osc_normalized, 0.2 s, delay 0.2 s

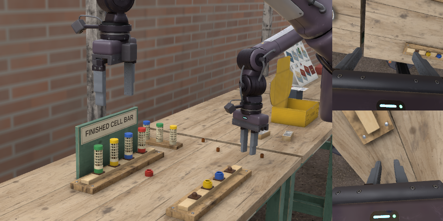R 378 -272 63, 0 1 -100, 89 -46 0, 26. L 539 279 323, 0 0 -100, 0 -100 0, 110. Base. Camera 0 1202 549, 40 -89 -24, -91 -42 2

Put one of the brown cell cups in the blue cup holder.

[-0.032, -0.241, -0.029, 0.000, 0.000, 0.000, 0.52, 0.000, -0.002, 0.000, 0.000, 0.000, 0.000, -1.00, 0.000, 0.000, 0.000]
